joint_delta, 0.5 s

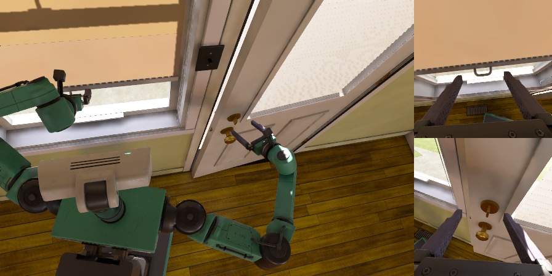R joints 95 108 -109 99 -38 47 -77, 449 -368 1070, 65 52 -56, 62 -78 0, 80. L joints 111 65 -61 127 -96 115 73, 370 202 1249, 63 21 -74, 32 -95 0, 80. Torso joints 816. Camera -44 -138 2117, 38 -8 -92, 14 -98 15

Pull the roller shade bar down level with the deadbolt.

R500500501500499500501500 L507532445533478454509490
